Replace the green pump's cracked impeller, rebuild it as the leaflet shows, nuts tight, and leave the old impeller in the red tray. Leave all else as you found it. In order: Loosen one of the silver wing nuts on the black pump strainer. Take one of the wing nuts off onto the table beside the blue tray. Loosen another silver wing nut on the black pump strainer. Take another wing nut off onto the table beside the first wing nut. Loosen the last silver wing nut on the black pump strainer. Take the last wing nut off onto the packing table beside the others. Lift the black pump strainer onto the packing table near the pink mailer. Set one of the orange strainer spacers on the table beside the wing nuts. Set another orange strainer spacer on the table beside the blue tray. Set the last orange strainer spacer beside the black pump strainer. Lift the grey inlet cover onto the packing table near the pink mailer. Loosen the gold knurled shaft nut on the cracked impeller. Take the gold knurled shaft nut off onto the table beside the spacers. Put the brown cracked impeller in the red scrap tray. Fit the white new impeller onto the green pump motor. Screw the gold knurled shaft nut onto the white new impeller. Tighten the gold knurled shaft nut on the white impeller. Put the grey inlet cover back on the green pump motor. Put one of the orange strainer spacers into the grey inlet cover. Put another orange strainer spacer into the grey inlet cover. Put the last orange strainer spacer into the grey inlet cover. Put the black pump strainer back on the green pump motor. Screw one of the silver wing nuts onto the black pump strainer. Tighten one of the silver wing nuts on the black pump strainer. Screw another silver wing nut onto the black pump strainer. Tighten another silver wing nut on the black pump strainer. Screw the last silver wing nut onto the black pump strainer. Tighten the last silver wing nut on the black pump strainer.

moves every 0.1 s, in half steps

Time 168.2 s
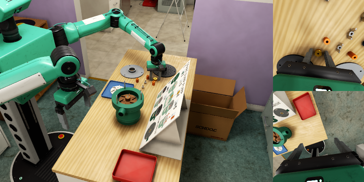C538 R450639392500600500455500411106e368606357 L531714551500600500400500493042e467639615

R518482542500506500460 L496420500
R530504566500514500460 L494396502
R542526590500526500475e564488542 L494378504e494466502
R551538604500538498500e572488552 L494374506e498462500
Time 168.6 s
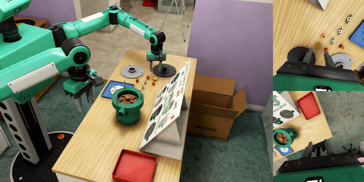C538 R457639404499600500446499416042e377603363 L531695551500600499400500493042e464634617

R555544614500546498500e580490560 L492382506e498466496
R557546616502550500500e584494568 L492402506
R557546614502554500500e582498574 L494438504
R557548616502556498500e582502580 L496468502
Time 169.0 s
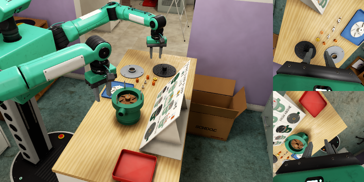C538 R469649428499600499420499440042e394601376 L530675553500600499400500494042e463629617

R557546616500556498500e578504586 L496490500
R557546616500554498500e576506594
R555546614502550498500e573514598
R553546610502544498500e567520598
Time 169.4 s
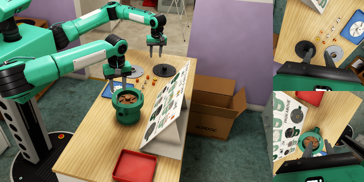C538 R482658452499600499403499474042e409601395 L530674553500600499400500493042e463628617

R544542592502534498500e554524586
R532536570500522498500
R518534540500512498500
R508530518502506498500
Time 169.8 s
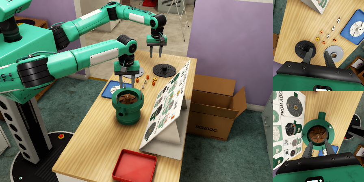C538 R490667467499600499400499492042e418605409 L530674553500600499400500493042e463628617

R500518504
hold
hold
hold
